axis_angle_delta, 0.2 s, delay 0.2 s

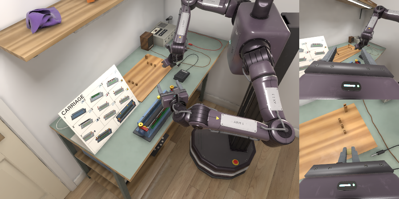R 500 -191 74, 43 -44 -79, -70 -71 1, 14. L 443 275 337, 36 -93 -9, -93 -36 0, 80. Base. Camera 394 983 1032, 13 -65 -75, -99 -14 -5

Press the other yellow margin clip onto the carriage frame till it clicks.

right position: 1.5 7.1 1.2; rotation: 0.08 0.18 0.98 17.1; gripper: 0.0
left position: 0.1 0.0 0.0; rotation: 0.94 0.21 0.27 0.1
base: 0.0 0.0 0.0
